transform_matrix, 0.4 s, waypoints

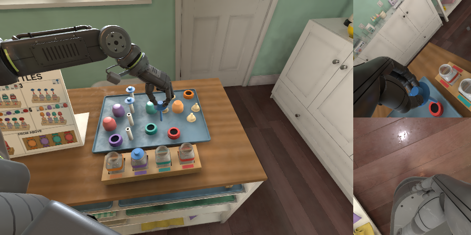R 181 -242 402, 47 68 -56, -40 -40 -83, 81, tips 13 -10 103, 18 89 104, 3 90 105, -11 90 102, -24 88 86. L 460 220 1009, 0 2 -100, -35 94 1, 13, tips 13 -26 104, 19 -52 105, 5 -51 105, -8 -35 47, -18 -35 43. Base. Head 22 48. Camera 125 30 1366, 62 25 -74, 38 -93 0
right matrix: 0.787 -0.399 0.470 0.181 -0.610 -0.398 0.685 -0.242 -0.086 -0.826 -0.557 0.402; gripper: 0.081; thumb: 0.013 -0.010 0.103; index: 0.018 0.089 0.104; middle: 0.003 0.090 0.105; ring: -0.011 0.090 0.102; little: -0.024 0.088 0.086
left matrix: -0.938 -0.347 0.003 0.460 -0.347 0.938 0.016 0.220 -0.008 0.014 -1.000 1.009; gripper: 0.013; thumb: 0.013 -0.026 0.104; index: 0.019 -0.052 0.105; middle: 0.005 -0.051 0.105; ring: -0.008 -0.035 0.047; little: -0.018 -0.035 0.043
base: 0.000 0.000 0.000
head: 0.386 0.838

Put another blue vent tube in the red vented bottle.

right matrix: 0.787 -0.399 0.470 0.181 -0.611 -0.398 0.685 -0.242 -0.086 -0.826 -0.557 0.402
left matrix: -0.938 -0.347 0.000 0.430 -0.347 0.938 -0.003 0.116 0.001 -0.002 -1.000 0.972; gripper: 0.000; thumb: 0.014 -0.038 0.100; index: 0.019 -0.046 0.103; middle: 0.005 -0.045 0.102; ring: -0.008 -0.035 0.048
head: 0.388 0.838
